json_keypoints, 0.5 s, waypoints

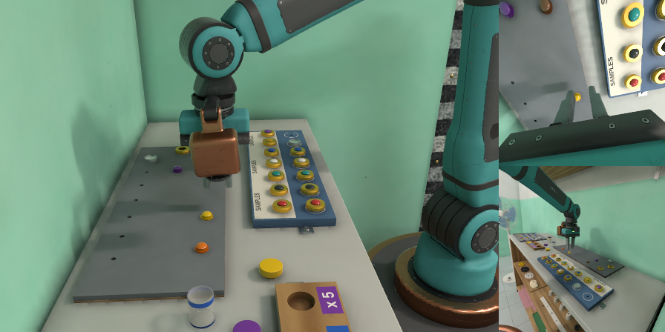R 565 269 69, 0 -1 -100, -98 -18 0, 26. Camera 401 948 414, 14 -90 -42, -99 -15 -2
{"arm": {"points": [565.7, 270.0, 188.6, 588.2, 273.2, 68.5, 542.6, 264.7, 68.7]}}

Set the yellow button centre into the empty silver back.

{"arm": {"points": [578.8, 303.6, 180.8, 601.4, 307.6, 60.7, 555.8, 299.2, 60.8]}}
